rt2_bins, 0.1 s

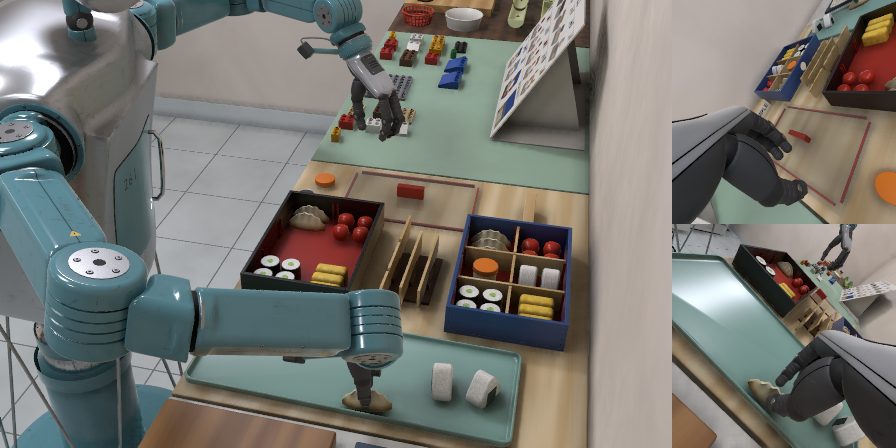R 536 -332 836, 0 0 -100, 10 100 0, 6, tips 15 31 125, 15 62 126, 6 44 74. L 529 259 911, 0 0 -100, -77 64 0, 40, tips 15 -20 124, 21 -74 125, 4 -74 125. Base. Camera 550 -1079 1590, -6 83 -55, 100 6 -1

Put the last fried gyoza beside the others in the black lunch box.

0 128 128 128 128 128 128 255 128 130 128 129 126 128 128 128 128 128 128 128 128 128 128 149 128 128 128 128 128 128 128 128 128 128 128 128
